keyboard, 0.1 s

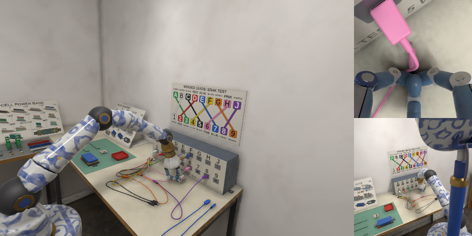R 32 559 877, 28 96 3, -28 11 -95, 2, tips 0 -8 135, 8 7 135, 8 -3 124. Base. Camera 561, 1 24 97, 100 -6 0

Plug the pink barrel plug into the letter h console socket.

> x2
